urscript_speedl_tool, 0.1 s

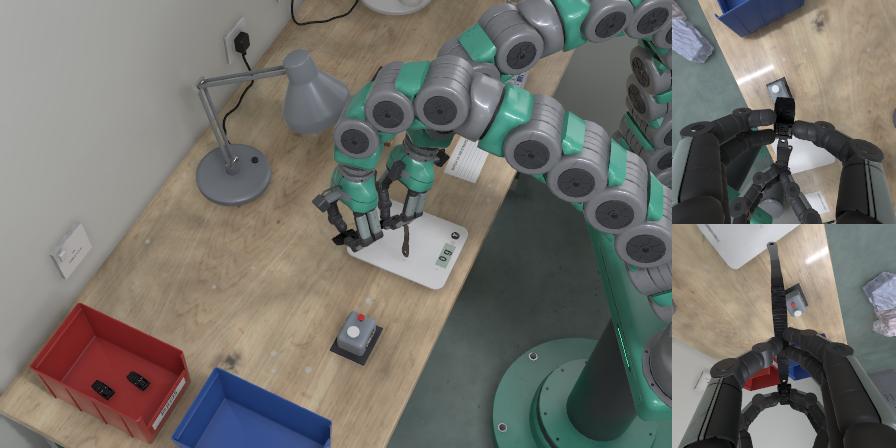R 83 1214 859, -28 93 -24, 62 -1 -79, 1, tips 0 -10 145, 12 7 147, -12 8 147. L 7 1196 804, -9 98 -20, -62 10 78, 15, tips 0 16 129, 12 -16 130, -12 -16 131. Camera 1502, -1 82 57, 100 1 0

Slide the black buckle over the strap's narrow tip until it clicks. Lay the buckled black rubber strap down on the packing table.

speedl(in_tool([0.000, 0.000, 0.000, 0.00, 0.00, 0.00]), a=5) # right
rq_move(255) # right
set_thumb([0.000, 0.000, 0.000]) # right
set_index([0.000, 0.000, 0.000]) # right
set_middle([0.000, 0.000, 0.000]) # right
speedl(in_tool([-0.012, 0.006, -0.003, 0.00, 0.00, 0.00]), a=5) # left
rq_move(254) # left
set_thumb([0.000, 0.000, 0.000]) # left
set_index([0.000, 0.000, 0.000]) # left
set_middle([0.000, 0.000, 0.000]) # left
